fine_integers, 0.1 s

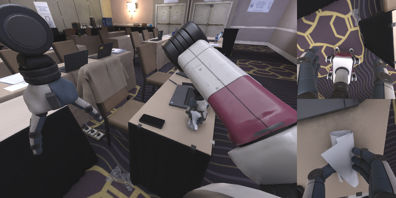R 476 -593 25, -7 -3 -100, -92 -38 7, 18, tips 0 -17 143, 23 21 146, 0 19 145, -23 20 146. L 531 -21 269, 0 0 -100, 0 -100 0, 126, tips 0 76 145, 23 -74 147, 0 -74 147, -23 -74 147. Camera 218 -53 520, 67 -50 -55, -60 -80 0
47598,-59271,2478,25550,-17197,-602,1845,0,-1684,14293,2303,2087,14615,0,1931,14520,-2303,2021,14558,53073,-2147,26948,31409,17,10,12610,0,7575,14486,2303,-7406,14654,0,-7406,14654,-2303,-7406,14654

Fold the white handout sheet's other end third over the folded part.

47803,-59130,2379,26525,-17855,732,2565,0,-2384,14393,2303,2287,14615,0,2331,14620,-2303,2321,14558,53077,-2191,26940,31415,15,13,12610,0,7575,14486,2303,-7406,14654,0,-7406,14654,-2303,-7406,14654
